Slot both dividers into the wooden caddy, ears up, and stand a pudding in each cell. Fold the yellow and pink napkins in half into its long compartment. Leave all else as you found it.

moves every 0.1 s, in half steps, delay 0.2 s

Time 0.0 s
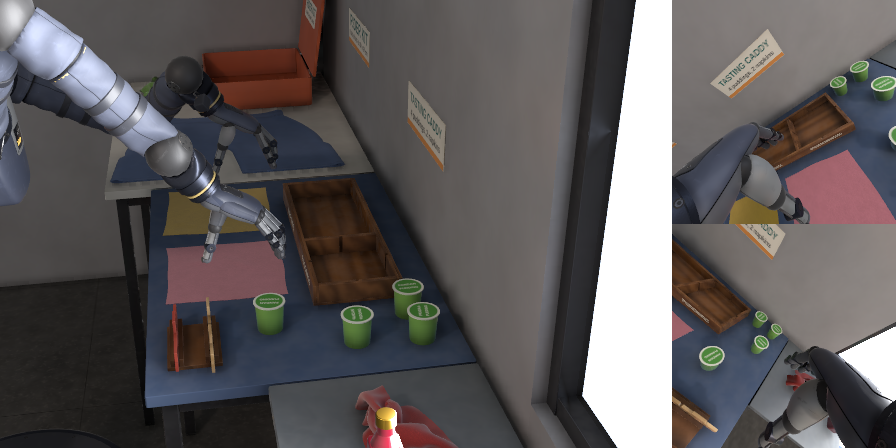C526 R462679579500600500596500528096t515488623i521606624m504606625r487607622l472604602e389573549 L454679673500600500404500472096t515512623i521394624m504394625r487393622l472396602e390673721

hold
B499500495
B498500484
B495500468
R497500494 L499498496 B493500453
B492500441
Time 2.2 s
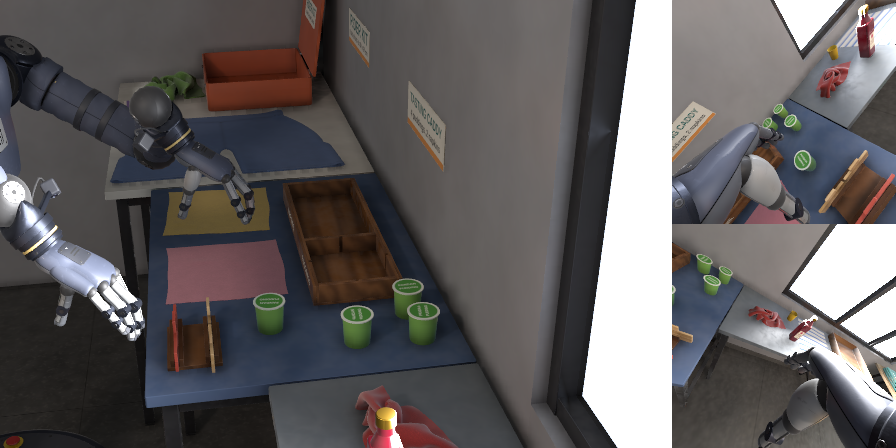C526 R415679526500600500599500486096t515488623i521606624m504606625r487607622l472604602e337573528 L446679614500600500401500514096t515512623i521394624m504394625r487393622l472396602e408673685

Li502500500m502500500r502563467l506554496
Lr503550448l507560468
Ll505537455
Ll501510466
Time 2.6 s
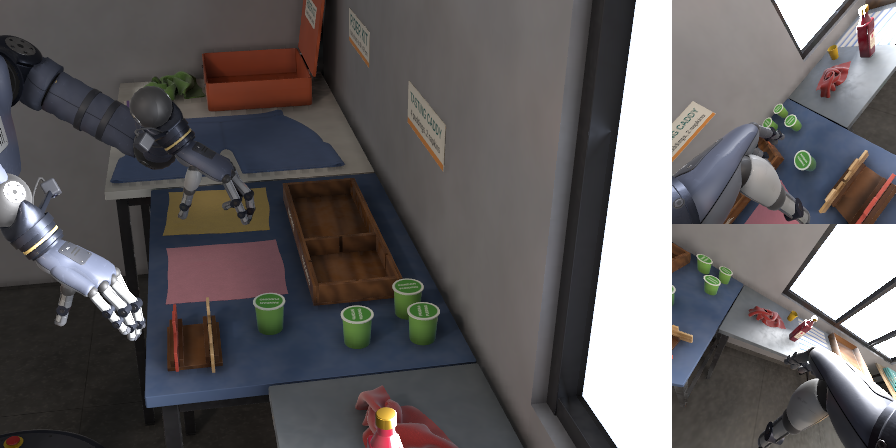C526 R415679526500600500599500486096t515488623i521606624m504606625r487607622l472604602e337573528 L446679614500600500401500514096t515512623i523395624m505394625r489451601l476439605e408673685

Ll500500486
Lt500499500i500502501m500501500r500499495l500499494
L499508501500498500500t500491501i500512501m500509500e501498507
L496520501500496497500t500489501i500514501m500512500e504496516
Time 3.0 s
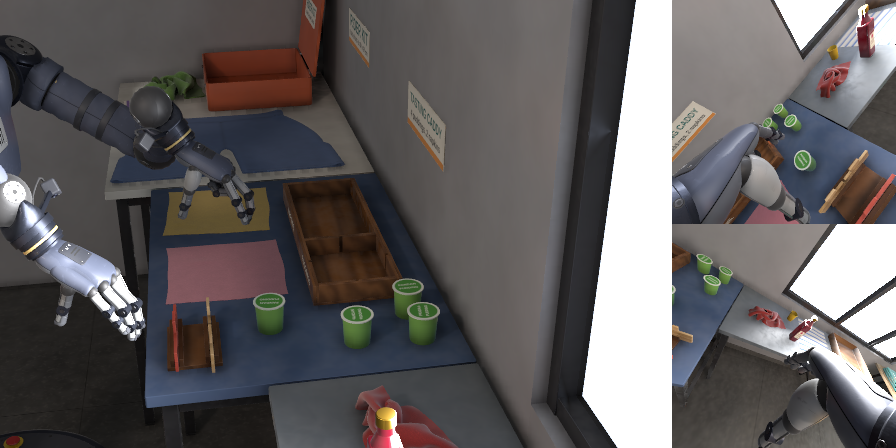C526 R415679526500600500599500486096t515488623i521606624m504606625r487607622l472604602e337573528 L446679614500600500401500514096t515512623i523395624m506394625r490461570l478462563e408673685

L494536503500492497500t500486501i501511500m500512500e505496523
L491550506500488497500t500487500i501510500m500512500e505496528
L490558504499486496500t500487500i500511500m500512500e504494527
L489560503499486496500t500487500i500511500m500512500e505492523
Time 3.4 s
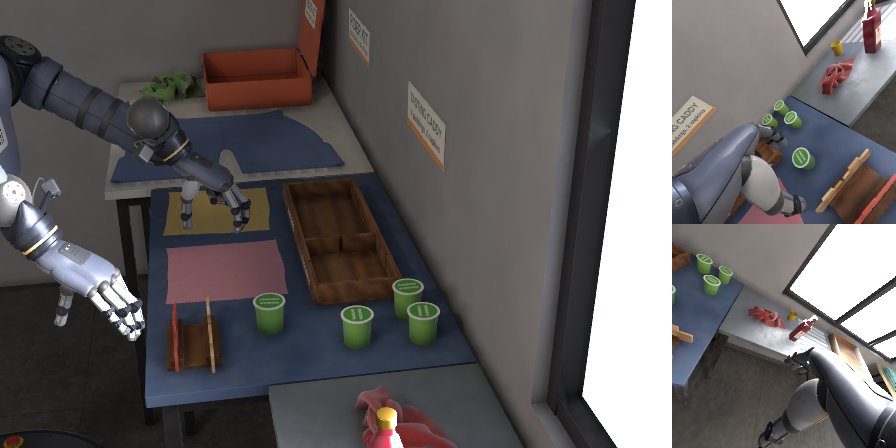C526 R415679526500600500599500486096t515488623i521606624m504606625r487607622l472604602e337573529 L445685615501600500400501509075t515498624i524409626m506407625r490460566l479461560e408672688

L487560504500488497500t500488500i500511500m500512500e500502514
L487560504500488497500t500490500i500512500m500512500e491516506
L490560504501486496500t500491500i500513500m501512500e483528500
L490560504500486494500t500491500i500506500m501505500e480532497
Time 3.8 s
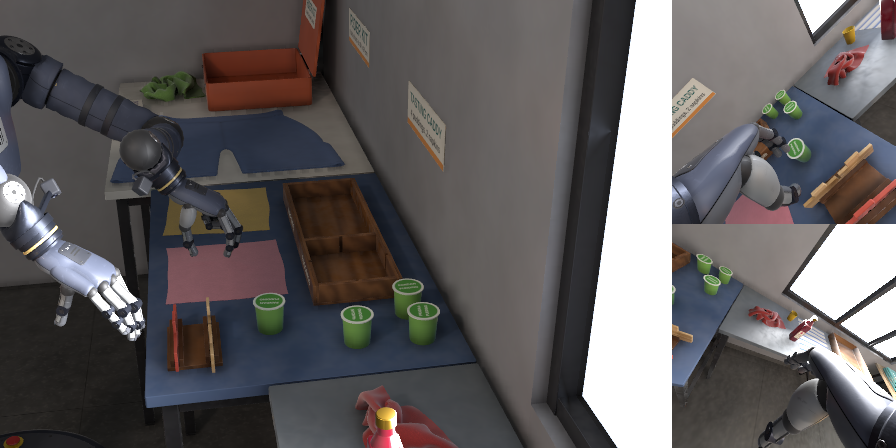C526 R415679526500600500599500486096t515488623i521606624m504606625r487607622l472604602e337573529 L443698615504600500400504499044t515483624i524424626m506423625r490460566l479461560e409672693

L489560503499486496500t500497500i500504500m500505500e482530498
L489560503500486497500t500497500m500504500
L490550504500488497500t500498499i500503499m500502499
L491538503500492497500t501492498i499505498m500504498r500500498l500500498
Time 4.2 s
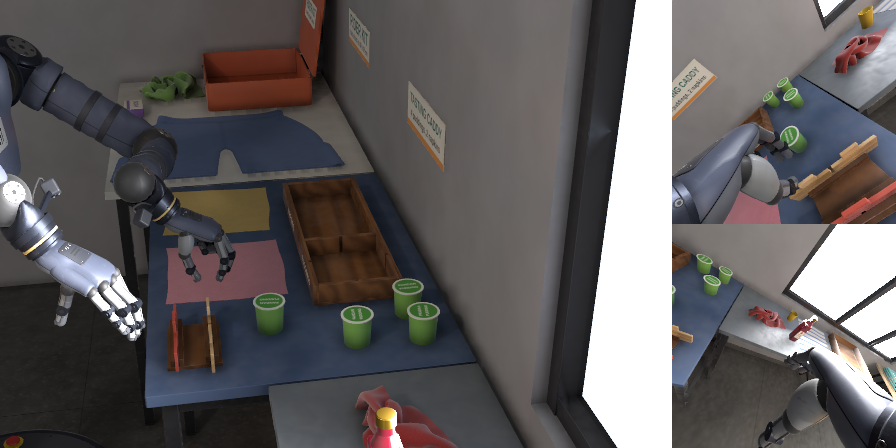C526 R415679526500600500599500486096t515488623i521606624m504606625r487607622l472604602e337573528 L441712616508600501401508488027t515475625i524434626m506432625r490460566l479461560e405678693

L496522501500496497500t500498500i500501500m500501500r500500499l500500499
Lt500496499i500501500m500503500r500500499
L500500500t500493498i500503499m500504499r500500497l501500497
Lt500502501i500498501m500499501r500500501l501500501
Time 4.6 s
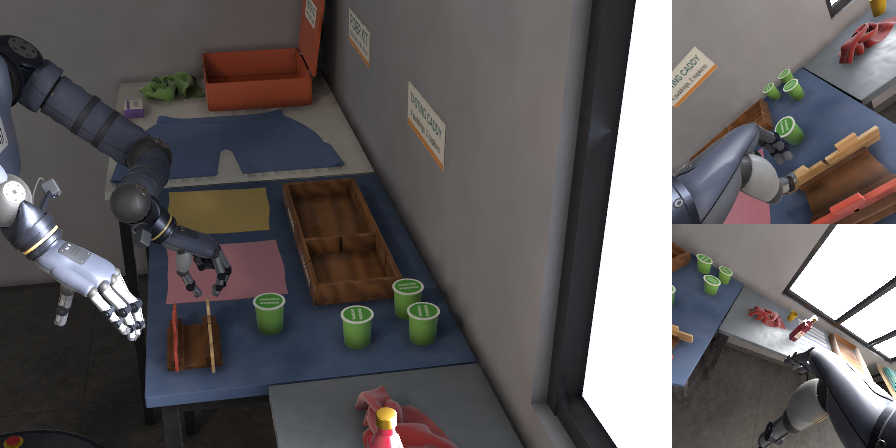C526 R415679526500600500599500486096t515488623i521606624m504606625r487607622l472604602e337572529 L439719617510600502402510483019t516470624i523437625m506436625r490460565l478461559e402683692

L500500500i500497501m500497501
L500506500l500500502
L500514500500498500500
L500522500
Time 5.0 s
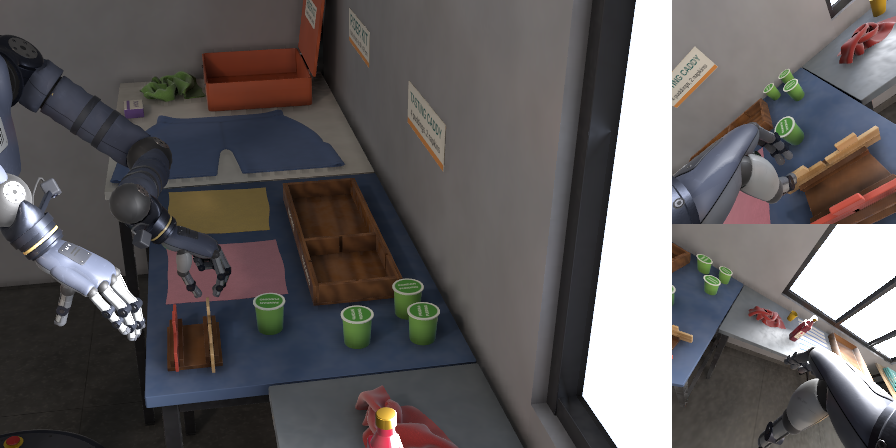C526 R415679526500600500599500486096t515488623i521606624m504606625r487607622l472604602e337572529 L440719617510600502402510483020t515471624i524435626m506435625r490460566l479461559e402683692

L500528500
L500530500
L499524501
L499516501
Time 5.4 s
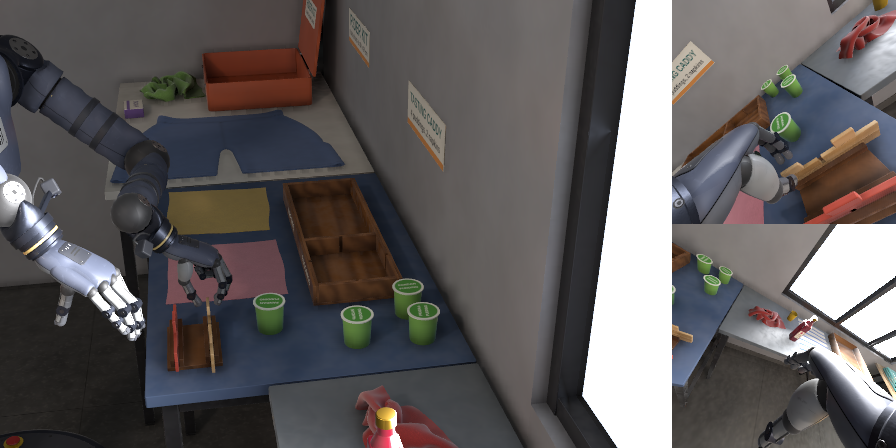C526 R415679526500600500599500486096t515488623i521606624m504606625r487607622l472604602e337572529 L440723617509600502402510482022t515472625i524435626m506435625r490460566l479461559e401684692

hold
hold
hold
hold
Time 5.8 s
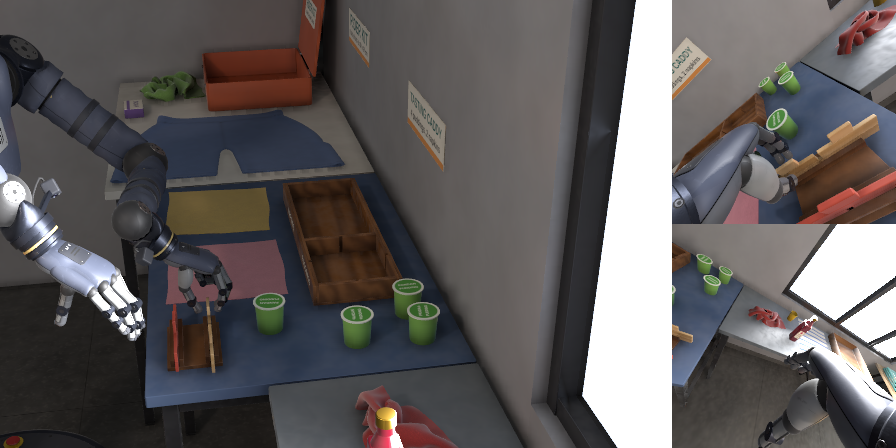C526 R415679526500600500599500486096t515488623i521606624m504606625r487607622l472604602e337572529 L439727617510600502402510482022t515472625i524435626m506435625r490460566l479461559e399686692

Ri501500500r500489501l500498501
Ri502500500m501500500r500458494l502476507
Ri502500500m502500500r502437467l506446496
Rr503451448l507440468
Rl505463455
Rl501490466
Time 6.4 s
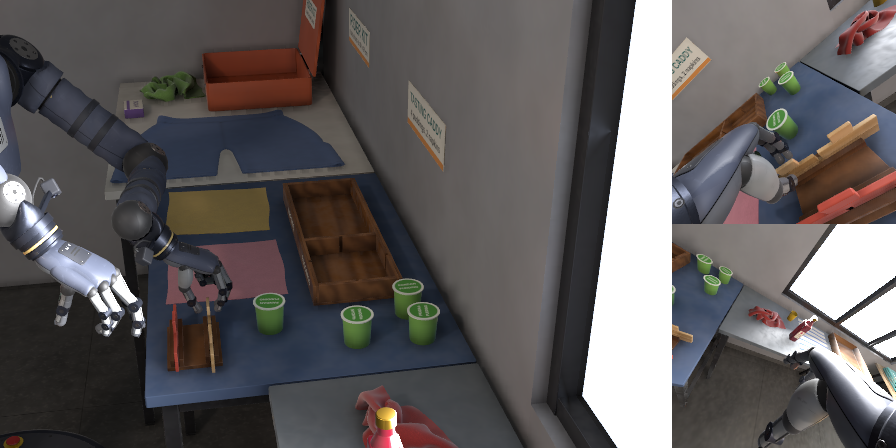C526 R415679526500600500599500486096t515488623i523605624m505606625r489549601l476561605e337572529 L439727617510600502402510482022t515472625i524435626m506435625r490460566l479461559e399686692

Rl500500486
Rr500500495l500501494
R500498500
R499496493499502499500
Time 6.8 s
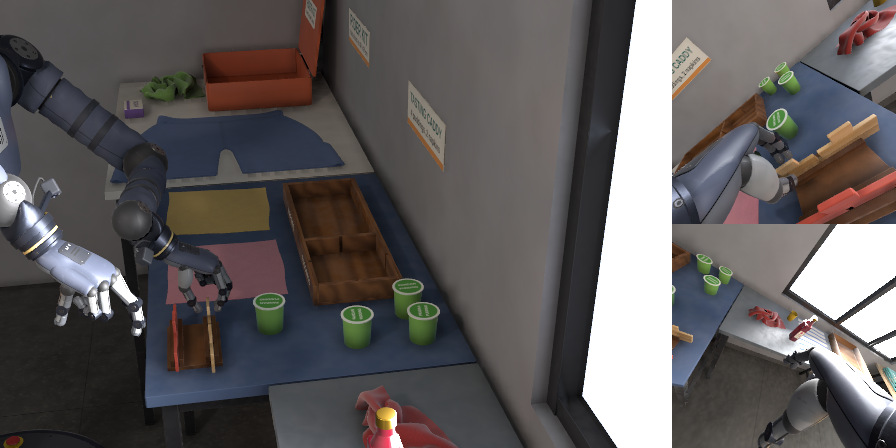C526 R415679526500600500599500486096t515488623i523606624m506606625r490540571l478538563e337573529 L439727617510600502402510482022t515472625i524435626m506435625r490460566l479461559e399686692

R495492480497506497500
R489486469496508496500e461512477
R485482459496510493500e448520470
R481484455496512493500e438530466
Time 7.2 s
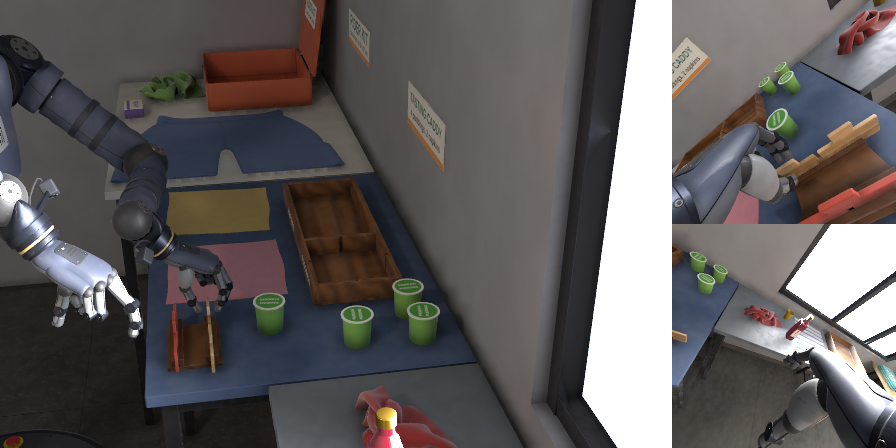C526 R415678524501600499599499484096t515488623i523606624m506606625r490540566l479539560e335573527 L440727617509600502402510482022t515472625i524435626m506435625r490460566l479461559e399686692

R478486452496514496500e432540460 L500500500
R475492455496514496500e430550457
R476498462499514496500e431564456
R480506472501512499500e437576456
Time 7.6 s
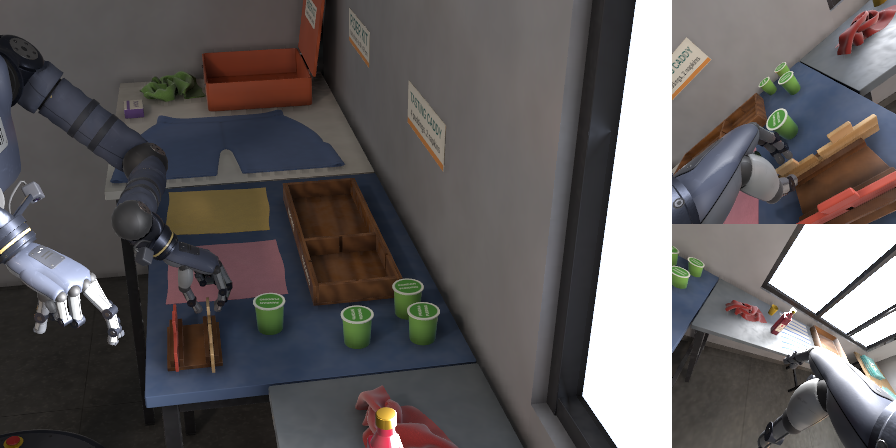C526 R411674512506600495596493474096t515488623i523606624m506606625r490540566l479539560e321579520 L440727617509600502402510482022t515472625i524435626m506435625r490460566l479461559e399686692

R485512484503508500500e448586459
R492516497504504501500e459592461
R500518511503500503500e475596466
R510518524504496504500e492596469
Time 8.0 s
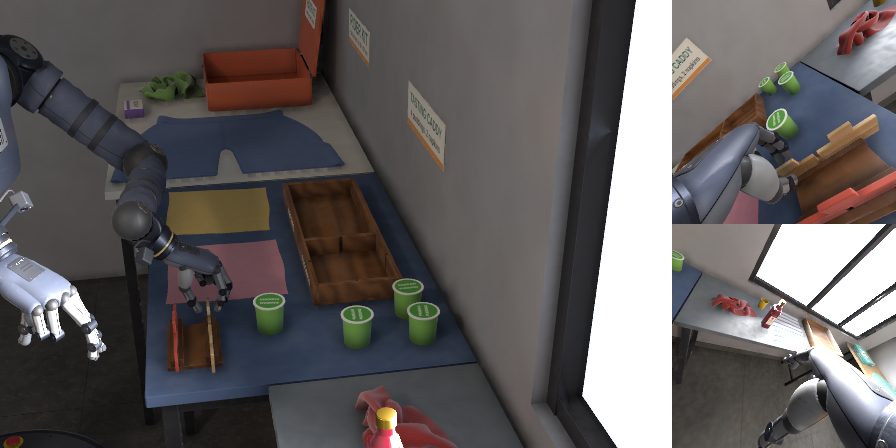C526 R407676507507600497594492466096t515488623i523606624m506606625r490540566l479539560e308596510 L439727617510600502402510482022t515472625i524435626m506435625r490460566l479461559e399686692

R517516534506490506500e509590475
R521510541503488506500e516584479
R522506545501486504500e527576485
R525500545501484504500e530562488
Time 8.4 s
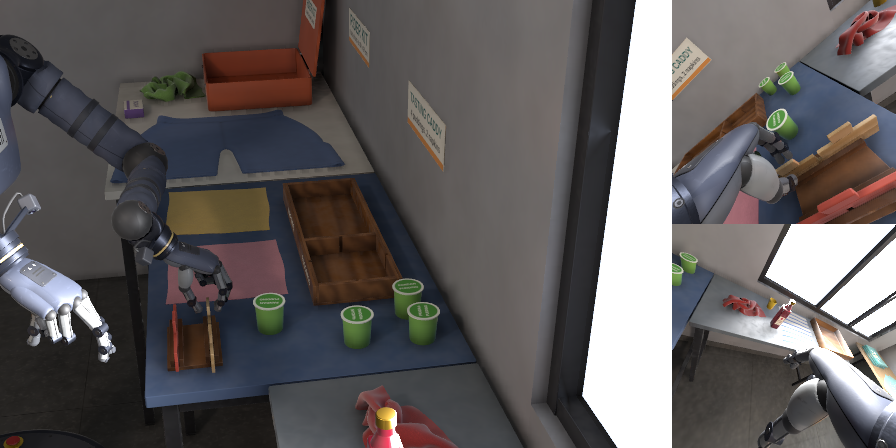C526 R409679513504600500596496471096t515488623i523606624m506606625r490540566l479539560e305616503 L440727617510600502402510482022t515472625i524435626m506435625r490460566l479461559e399686692

R524498541499486504500
R518496536497488503500
R514494528499490501500
R508494517500492500500
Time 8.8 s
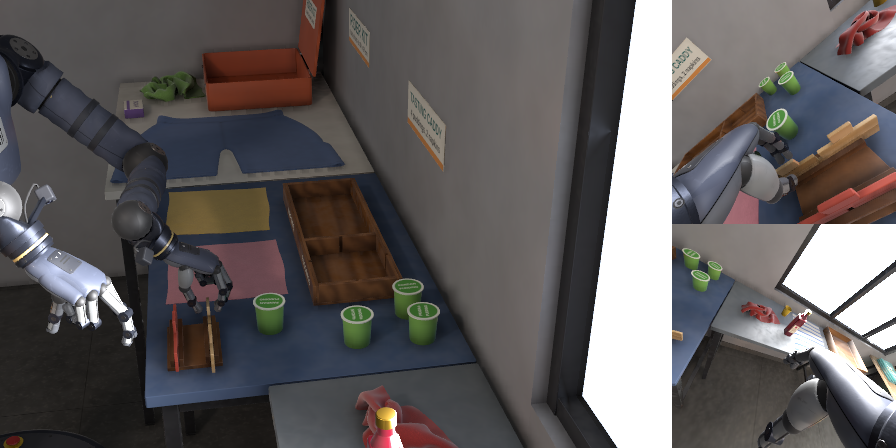C526 R414680523501600500598499481096t515488623i523606624m506606625r490540566l479539560e312631500 L440727617510600502402510482022t515472625i524435626m506435625r490460566l479461559e399686692

R504496507
hold
hold
hold
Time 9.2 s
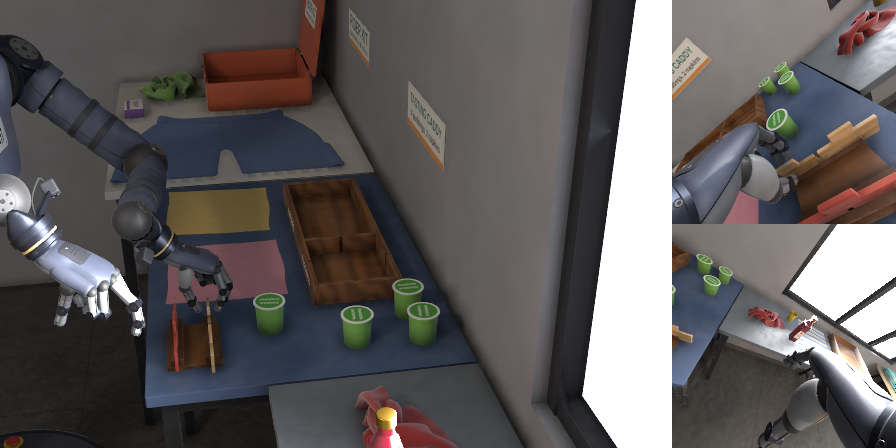C526 R415679526501600500599500486096t515488623i523606624m506606625r490540566l479539560e316635500 L440727617510600502402510482022t515472625i524435626m506435625r490460566l479461559e399686692

Rt500508501i500489501m500492500 Lt500494500i500506500m500505500
Rt500512501i500485501m500488500
Rt500513501i501487500m500488500 Lt500494500i500506500m500505500
Rt500512500i501489500m500488500 Lt500495500i500506500m500505500
Rt500513500i500488500m500488500 Lt500495500i500506500m500505500
Rt500512500i500488500m500488500 Lt500495500i500507500m500505500
